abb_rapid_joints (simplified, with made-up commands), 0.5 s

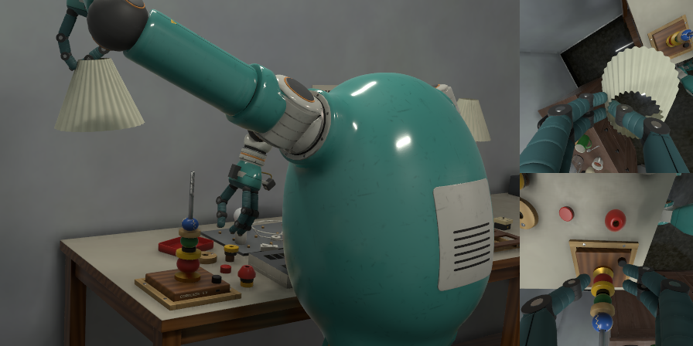R joints 81 36 -71 116 74 -73 -80, 349 51 145, 3 33 -94, -100 9 0, 42, tips 0 -30 145, 12 30 146, -12 29 146. L joints 132 95 -86 97 -74 115 -100, 391 424 502, 13 17 -98, -61 -76 -22, 0, tips 0 9 145, 12 -6 146, -12 -5 146. Torso joints 474. Base. Camera -885 1181 601, 70 -69 -19, -69 -72 7
T_ROB_R: MoveAbsJ [81.0,36.4,-70.7,116.5,73.6,-73.0,-79.5], v10, fine, tool0;
T_ROB_R: g_MoveTo 42.1;
T_ROB_R: Set_thumb [0.0,-29.9,145.0];
T_ROB_R: Set_index [11.5,29.5,146.3];
T_ROB_R: Set_middle [-11.5,29.2,146.3];
T_ROB_L: MoveAbsJ [132.4,95.5,-85.8,96.8,-74.4,114.7,-100.2], v10, fine, tool0;
T_ROB_L: g_MoveTo 0.0;
T_ROB_L: Set_thumb [0.0,8.8,144.9];
T_ROB_L: Set_index [11.5,-6.4,146.3];
T_ROB_L: Set_middle [-11.5,-5.4,146.2];
Set_torso [473.6];
Set_base [0.0,0.0,0.0];

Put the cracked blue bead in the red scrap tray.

T_ROB_R: MoveAbsJ [90.1,23.8,-68.0,100.4,80.8,-75.8,-86.1], v200, fine, tool0;
T_ROB_R: g_MoveTo 42.5;
T_ROB_R: Set_thumb [0.0,-29.8,145.9];
T_ROB_R: Set_index [11.5,29.4,147.2];
T_ROB_R: Set_middle [-11.5,29.1,147.2];
T_ROB_L: MoveAbsJ [132.5,95.4,-85.8,96.8,-74.3,114.8,-100.2], v10, fine, tool0;
T_ROB_L: Set_thumb [0.0,1.9,141.6];
T_ROB_L: Set_index [11.5,-1.4,144.3];
T_ROB_L: Set_middle [-11.5,-0.4,144.3];
Set_base [-0.1,0.0,0.0];
